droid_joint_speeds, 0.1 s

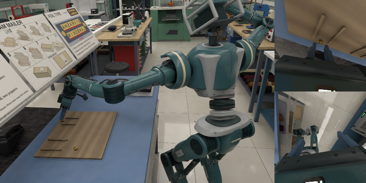R joints 149 66 -108 111 -53 115 -130, 312 -310 321, 0 0 -100, 0 -100 0, 110. L joints 101 102 -105 83 68 -72 -124, 309 732 44, 13 40 -91, -94 33 1, 27. Torso joints 316. Base. Camera -787 800 646, 82 -38 -43, -44 -90 -5

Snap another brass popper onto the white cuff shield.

[0.00, 0.00, 0.00, 0.00, 0.00, 0.00, 0.00, 0.00, -0.02, -0.01, -0.05, -0.06, 0.06, 0.15, -0.18, 0.76, 0.000, 0.000, 0.000, 0.00]
